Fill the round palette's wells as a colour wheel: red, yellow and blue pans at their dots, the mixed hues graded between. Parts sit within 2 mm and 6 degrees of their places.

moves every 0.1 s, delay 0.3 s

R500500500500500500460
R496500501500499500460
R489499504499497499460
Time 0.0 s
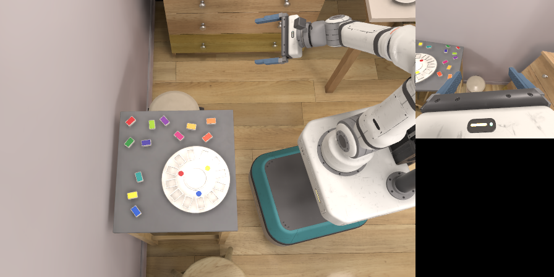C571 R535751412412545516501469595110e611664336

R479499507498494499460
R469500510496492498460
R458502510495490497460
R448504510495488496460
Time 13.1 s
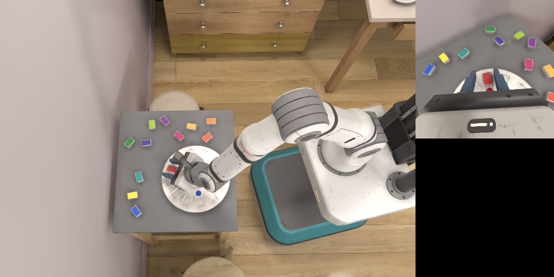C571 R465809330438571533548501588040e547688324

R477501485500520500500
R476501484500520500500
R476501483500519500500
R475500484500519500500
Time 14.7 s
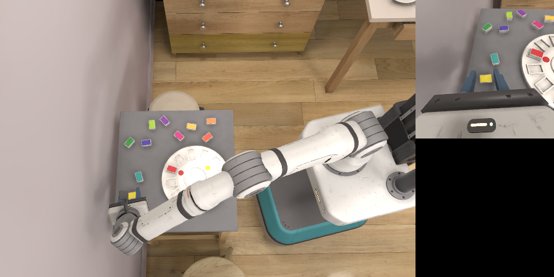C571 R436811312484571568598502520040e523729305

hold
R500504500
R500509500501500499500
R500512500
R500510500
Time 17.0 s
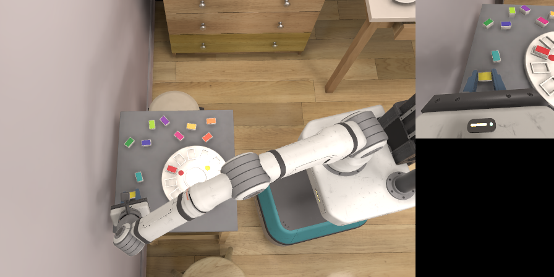C571 R437813312481571568597501525031e524726305

R550494521500491500500
R554498522500491499500
R555499522500491499500
R555499523500491499500
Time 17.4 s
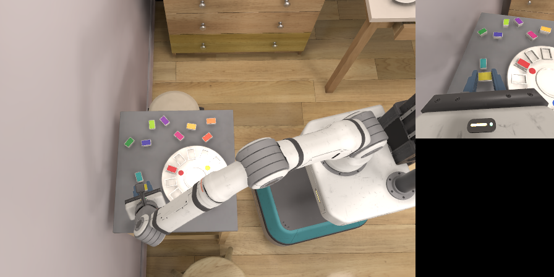C571 R451807318472571565593502538031e535705309

R555499523500491500500
R555500523500492500500
R555500523500492499500
R551499521500491499500
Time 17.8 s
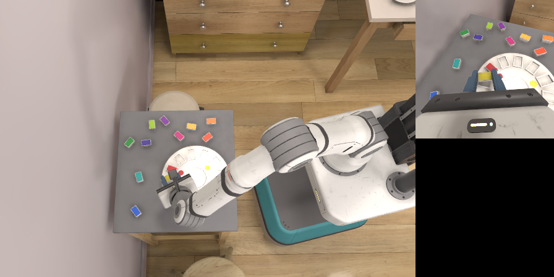C571 R472807326464571561587502550031e547691314

R545499519500491499500
R535501515500493500500
R525505511500495500500
R514507506
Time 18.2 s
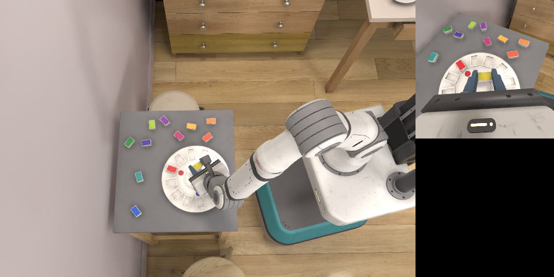C571 R493807335457571556580502560031e557681319

R506507503
R501505501
R500504500
R500502500
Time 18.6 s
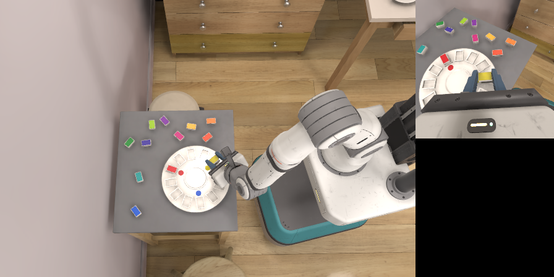C571 R502809338453571553576502565031e559680320

hold
hold
hold
R500503500
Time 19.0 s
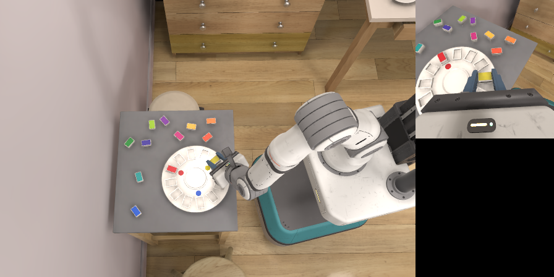C571 R502810338453571553576502565031e557681319

R500506501
R500507501
R500506500
R500504500
R500504500
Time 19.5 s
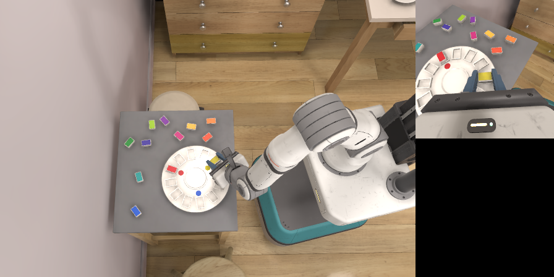C571 R502812339453571553576502565031e556682319

hold
R500502500
hold
hold
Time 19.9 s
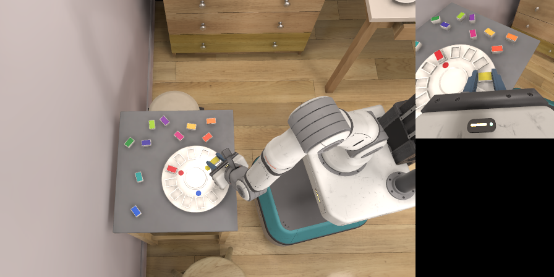C571 R502814339453571553576502565031e554683318

R500501500500499500510
R500501500500499500509
R500501500500500500500
hold
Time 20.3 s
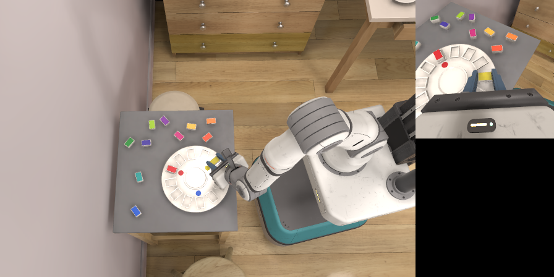C571 R502814339453571553576501565031e554684318

R500498500
R500494500
R496488498
R490485493
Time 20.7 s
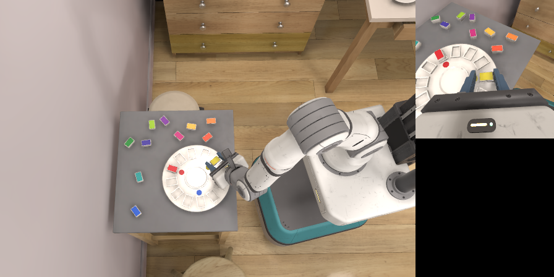C571 R502814339453571553576501565040e554684318

R479486486
R468491479
R458496473
R452500469500501500500
